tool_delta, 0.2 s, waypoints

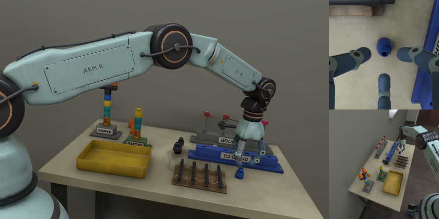R 306 402 773, 1 100 1, 61 -1 79, 40, tips 0 -28 147, 24 14 147, -24 14 147. Base. Camera 469, 3 31 95, 99 -10 0

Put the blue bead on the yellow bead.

R500500502500500500499i500500500m500500500 B500500500
